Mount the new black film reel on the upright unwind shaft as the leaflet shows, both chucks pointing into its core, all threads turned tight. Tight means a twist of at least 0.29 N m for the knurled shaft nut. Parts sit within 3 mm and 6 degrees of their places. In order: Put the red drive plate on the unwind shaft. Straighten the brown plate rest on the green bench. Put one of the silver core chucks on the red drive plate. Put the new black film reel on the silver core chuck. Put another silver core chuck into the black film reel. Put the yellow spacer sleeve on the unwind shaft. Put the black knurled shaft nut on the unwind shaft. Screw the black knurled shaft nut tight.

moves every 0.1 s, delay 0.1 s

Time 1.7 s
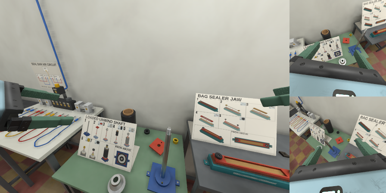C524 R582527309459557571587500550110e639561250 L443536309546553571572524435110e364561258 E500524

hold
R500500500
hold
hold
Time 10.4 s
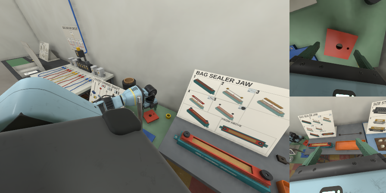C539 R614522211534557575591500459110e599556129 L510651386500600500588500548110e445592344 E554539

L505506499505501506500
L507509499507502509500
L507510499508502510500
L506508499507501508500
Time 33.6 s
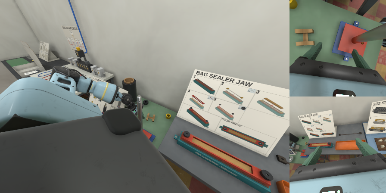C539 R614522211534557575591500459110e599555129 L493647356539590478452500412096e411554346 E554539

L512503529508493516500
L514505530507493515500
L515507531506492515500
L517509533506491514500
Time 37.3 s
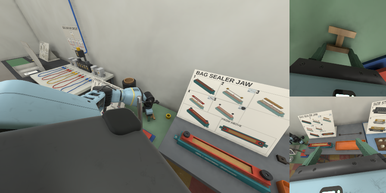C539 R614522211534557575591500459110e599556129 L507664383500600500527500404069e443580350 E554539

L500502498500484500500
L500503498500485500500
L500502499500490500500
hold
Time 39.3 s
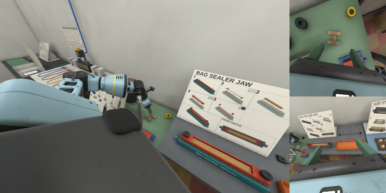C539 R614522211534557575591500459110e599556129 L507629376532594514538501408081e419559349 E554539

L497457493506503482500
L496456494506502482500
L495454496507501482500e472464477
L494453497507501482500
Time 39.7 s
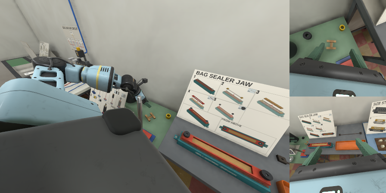C539 R614522211534557575591500459110e599556129 L505610373556580522535501406081e406541342 E554539

L493452500506500483500
L492453501505498485500
L493464502504497489500
L494476503503497493500
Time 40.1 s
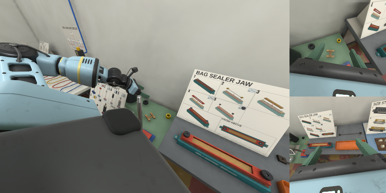C539 R614521211534557575591500459110e599555129 L502589372572562530537500407081e396528331 E554539

L497488503
hold
hold
hold
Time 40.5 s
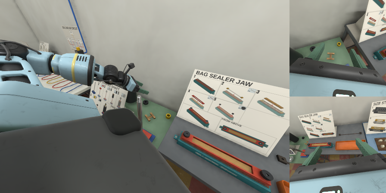C539 R614522211534557575591500459110e599555129 L500584373574559532539501408081e393525327 E554539

hold
B497504497
B492510492
B486518486
B480524481
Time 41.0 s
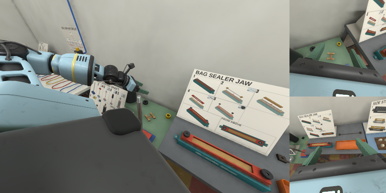C539 R614522211534557575591500459110e598555129 L500584373574559532539501408081e392525327 E554539

B476529477
B475532475
B474533474
B474533474
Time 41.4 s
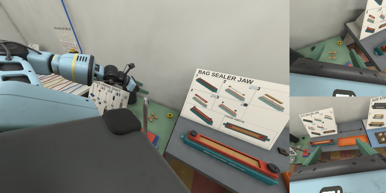C539 R614521211534557575591500459110e599555129 L500584373574559532539501408081e393525327 E554539

B475531476
B478527479
B483522483
B488516487
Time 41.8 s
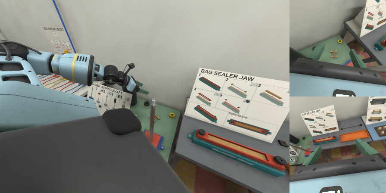C539 R614521210534557575591500459110e600555129 L501584373574559532539500408081e394525327 E554539

L502500500 B493509493
B497503497
B498505496
B496511492
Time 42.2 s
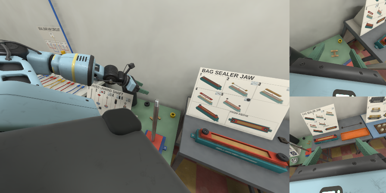C539 R614521210534557575591500459110e600555129 L501584373574559532539500408081e394525327 E554539

B493518488
B491524485
B489529482
B488532479
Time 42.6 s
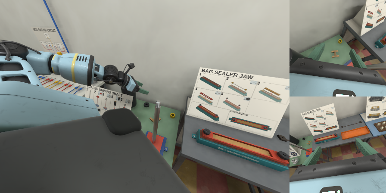C539 R614522211534557575591500459110e599555129 L500584373574559532539501408081e393525327 E554539

B488534478
B487535477
B487534478
B488531479
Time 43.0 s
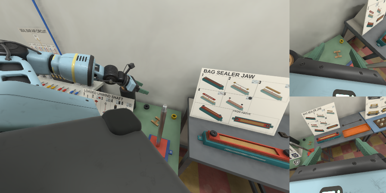C539 R614521211534557575591500459110e599555129 L500584373574559532539501408081e393525327 E554539

B490528481
B492524484
B493519487
B495513491
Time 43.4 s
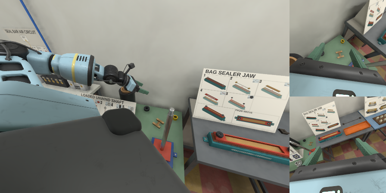C539 R614521210534557575591500459110e600555129 L500584373574559532539500408081e393525327 E554539

B497507496
hold
hold
hold
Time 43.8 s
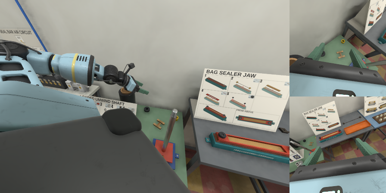C539 R614521210534557575591500459110e600555129 L500584373574559532539500408081e393525327 E554539

hold
hold
hold
hold
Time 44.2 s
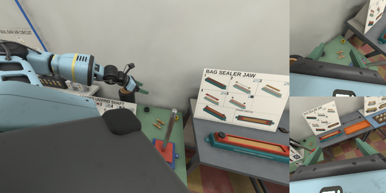C539 R614521210534557575591500459110e599555129 L500584373574559532539501408081e393525327 E554539

hold
E493506
E478517
E466526
E469523
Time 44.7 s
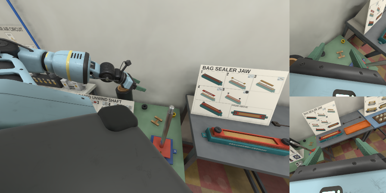C541 R615521217530557576593500463110e604554134 L493584373573559536544501410081e388524322 E551541

hold
hold
hold
hold
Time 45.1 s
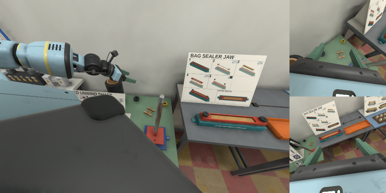C545 R616519227523557579596500472110e612553145 L481582373569559542551501414081e381523312 E546545

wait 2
R493502507499496500468
R485505516499492500500
R475509526498488500500
R467514533498485501500
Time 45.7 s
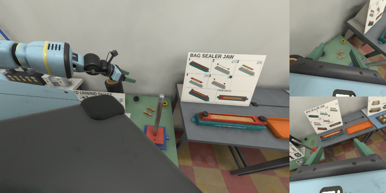C545 R613520231519558579597499477092e613553148 L481582373569559542551501414081e381523312 E546545

R462517535499483501500
R460518534499483500500
R459519532499484500500
R459521531499485500500
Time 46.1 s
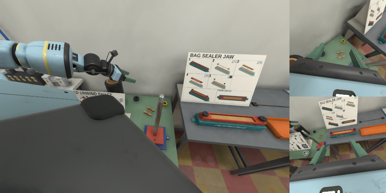C545 R596527245499560580600500502078e617557161 L481582373569559542552501414081e381523312 E546545

R459523529499485500500
R459524528499485500500e499516536
R459525527500486500500e497518536
R459526525500486500500e495518533
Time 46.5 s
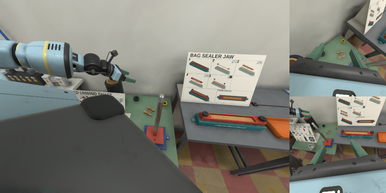C545 R578537258481561577597500524078e618562177 L481582373569559542552501414081e381523312 E546545

R459526523499487500500e493518532
R459527522500487500500
R459529521500487500500
R458530520500488500500
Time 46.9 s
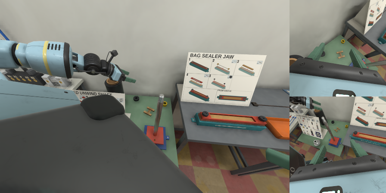C545 R560549269466562571590500544078e615571191 L481582373569559542551501414081e381523312 E546545

R458530519500488500500
R459530517500489500500
R460531516500490500500
R459532515500490500500
